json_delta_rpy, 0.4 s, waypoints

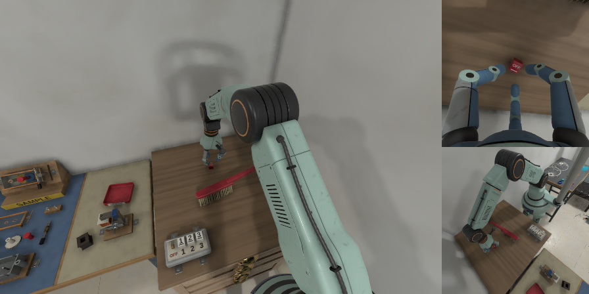R 587 53 59, -4 5 -100, 27 96 4, 40, tips 0 -28 146, 24 14 147, -25 14 146. Base. Camera 47 184 672, 68 -23 -70, -31 -95 0

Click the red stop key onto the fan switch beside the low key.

{"arm": {"position": {"x": -2.6, "y": -0.6, "z": -24.5}, "rotation": {"roll": 0.0, "pitch": -0.3, "yaw": 0.0}, "thumb": {"thumb_x": 0.0, "thumb_y": -0.2, "thumb_z": 0.1}, "index": {"index_x": 0.3, "index_y": -0.6, "index_z": -0.1}, "middle": {"middle_x": 0.0, "middle_y": 0.1, "middle_z": -0.1}}, "base": {"forward": -0.2, "left": 0.0, "turn_left": 0.0}}
